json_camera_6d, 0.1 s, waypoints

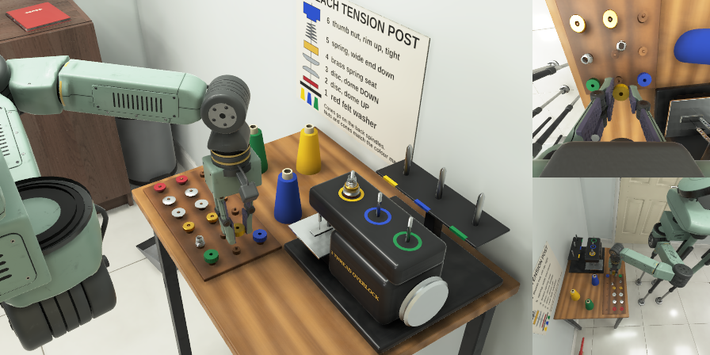R -51 86 983, 4 80 60, 91 -27 30, 24. Base. Camera 715, -3 -80 -59
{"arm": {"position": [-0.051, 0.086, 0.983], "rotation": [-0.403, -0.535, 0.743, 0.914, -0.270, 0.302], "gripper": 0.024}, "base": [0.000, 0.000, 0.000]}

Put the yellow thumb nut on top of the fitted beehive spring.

{"arm": {"position": [-0.018, 0.042, 0.946], "rotation": [-0.644, -0.433, 0.631, 0.764, -0.408, 0.500], "gripper": 0.018}, "base": [0.000, 0.000, 0.000]}
